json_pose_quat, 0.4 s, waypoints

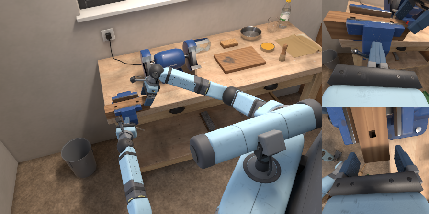R 741 -372 124, 30 30 -91, 71 -71 0, 82. L 753 -208 94, 53 -84 -9, -84 -54 1, 0. Camera 32 488 1123, 42 -58 -70, -86 -51 -9
{"right": {"position": [0.741, -0.372, 0.124], "rotation": [0.084, -0.902, -0.374, -0.200], "gripper": 0.082}, "left": {"position": [0.753, -0.208, 0.094], "rotation": [0.328, 0.647, -0.351, 0.591], "gripper": 0.000}}

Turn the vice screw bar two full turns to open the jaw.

{"right": {"position": [0.751, -0.361, 0.095], "rotation": [0.083, -0.902, -0.375, -0.199]}, "left": {"position": [0.751, -0.177, 0.087], "rotation": [0.323, 0.649, -0.350, 0.594]}}
